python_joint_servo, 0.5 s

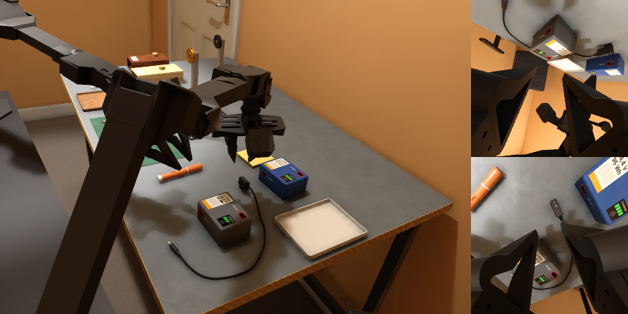R joints 30 39 61 5 72 143, 533 -173 108, 8 15 -99, 91 -41 1, 32. L joints 62 45 58 1 25 -2, 395 -152 136, 37 -69 -62, 89 46 1, 36. Camera 94 -687 542, 53 65 -54, 81 -59 9
right.servo_j([0.529, 0.673, 1.062, 0.094, 1.265, 2.502])
right.gripper.move(0.032)
left.servo_j([1.074, 0.785, 1.013, 0.020, 0.442, -0.042])
left.gripper.move(0.036)

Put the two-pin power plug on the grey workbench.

right.servo_j([0.528, 0.626, 1.124, 0.094, 1.253, 2.502])
